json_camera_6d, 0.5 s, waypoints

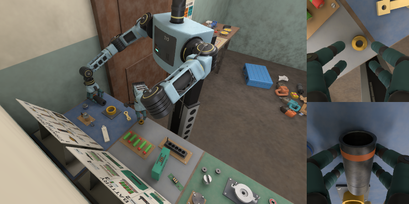R -419 -22 1155, 11 78 61, 59 -54 59, 38, tips 19 -27 130, 19 27 131, -19 28 131, -19 -28 131. L -81 86 976, -2 72 69, -25 -68 69, 39, tips 19 28 131, 19 -27 131, -19 -27 131, -19 28 131. Base. Camera 1675, 2 -72 -69
{"right": {"position": [-0.419, -0.022, 1.155], "rotation": [-0.798, -0.299, 0.524, 0.594, -0.543, 0.594], "gripper": 0.038, "thumb": [0.019, -0.027, 0.130], "index": [0.019, 0.027, 0.131], "middle": [-0.019, 0.028, 0.131], "ring": [-0.019, -0.028, 0.131]}, "left": {"position": [-0.081, 0.086, 0.976], "rotation": [-0.969, 0.158, -0.191, -0.247, -0.675, 0.695], "gripper": 0.039, "thumb": [0.019, 0.028, 0.131], "index": [0.019, -0.027, 0.131], "middle": [-0.019, -0.027, 0.131], "ring": [-0.019, 0.028, 0.131]}, "base": [0.000, 0.000, 0.000]}

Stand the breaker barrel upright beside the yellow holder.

{"right": {"position": [-0.421, -0.027, 1.151], "rotation": [-0.810, -0.367, 0.457, 0.586, -0.545, 0.600], "gripper": 0.024, "thumb": [0.019, -0.002, 0.121], "index": [0.019, -0.012, 0.112], "middle": [-0.019, -0.013, 0.110], "ring": [-0.019, 0.012, 0.111]}, "left": {"position": [-0.081, 0.085, 0.976], "rotation": [-0.969, 0.158, -0.191, -0.247, -0.675, 0.695], "gripper": 0.040, "thumb": [0.019, 0.028, 0.131], "index": [0.019, -0.028, 0.131], "middle": [-0.019, -0.028, 0.131], "ring": [-0.019, 0.028, 0.131]}, "base": [0.000, 0.000, 0.000]}
